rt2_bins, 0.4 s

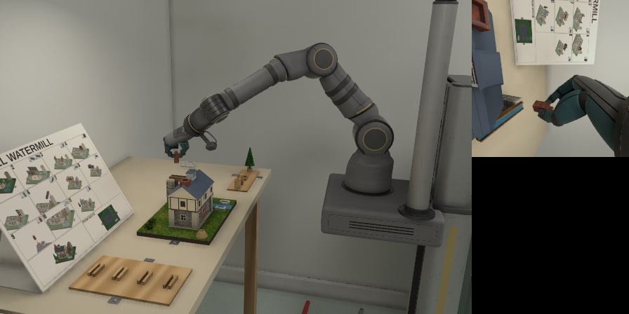R 607 130 173, 22 -56 -80, 93 36 1, 3, tips 14 28 104, 14 49 105, 5 38 53. Base. Camera 115 1315 566, 24 -92 -30, -97 -26 1

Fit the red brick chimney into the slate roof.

0 92 191 139 128 127 79 255 128 128 128 128 128 128 128 128 128 128 128 128
